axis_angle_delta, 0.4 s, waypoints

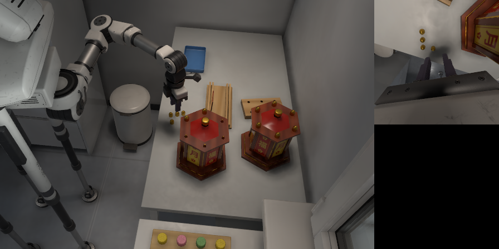R 627 88 125, 1 0 -100, 40 -92 1, 30. Base. Camera 564 -792 1102, 8 62 -78, 100 -9 3

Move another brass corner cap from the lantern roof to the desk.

position: 6.7 -6.1 10.2; rotation: 0.00 0.01 1.00 28.4
